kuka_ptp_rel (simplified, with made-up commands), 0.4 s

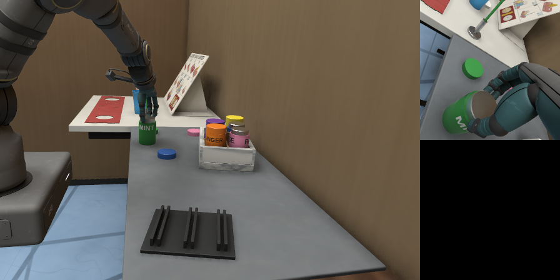R joints 32 37 83 118 -48 27 11, 370 309 82, -1 0 -100, 44 90 0, 41, tips 13 10 105, 18 64 106, 3 64 105. Torso joints 476. Base. Camera 333 -606 293, 24 93 -29, 97 -23 7

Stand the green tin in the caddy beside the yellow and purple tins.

PTP_REL {A1 3.83, A2 1.08, A3 5.53, A4 -6.05, A5 2.50, A6 8.13, A7 -1.55}
GRIP(23.3)
SET_thumb({thumb_x 0.7, thumb_y 6.9, thumb_z -1.5})
SET_index({index_x 0.1, index_y -4.1, index_z -0.6})
SET_middle({middle_x -0.4, middle_y -2.7, middle_z -0.5})
